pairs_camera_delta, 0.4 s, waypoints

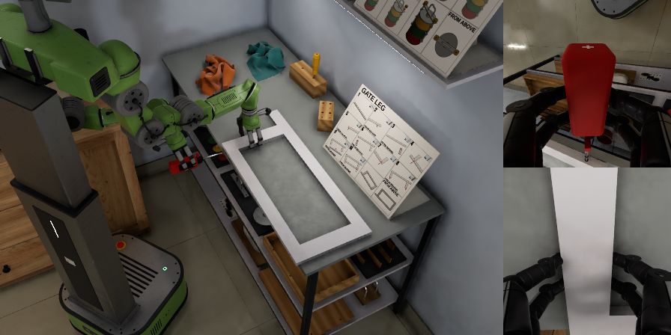R -5 -113 2090, 2 68 74, 42 66 -62, 52, tips 20 -34 145, 18 34 145, -18 34 145, -18 -34 145. L -249 -16 2003, 35 78 52, -39 -39 84, 34, tips 19 25 144, 18 -26 144, -18 -25 144, -18 26 145. Base. Camera 1463, -1 -68 -73

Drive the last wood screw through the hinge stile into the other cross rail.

R: position x=-11 y=+10 z=+2 rotation rx=-0.7 ry=-1.1 rz=+0.2 grip=-14 thumb thumb_x=-1 thumb_y=+49 thumb_z=-26 index index_x=+0 index_y=-63 index_z=-43 middle middle_x=+0 middle_y=-63 middle_z=-43 ring ring_x=+0 ring_y=+63 ring_z=-45 | L: position x=+15 y=-10 z=-2 rotation rx=+1.0 ry=+1.0 rz=-1.7 grip=-15 thumb thumb_x=-1 thumb_y=-45 thumb_z=-29 index index_x=+0 index_y=+58 index_z=-45 middle middle_x=+0 middle_y=+57 middle_z=-45 ring ring_x=+0 ring_y=-59 ring_z=-47 | base forward=+0 left=+0 turn_left=+0.0
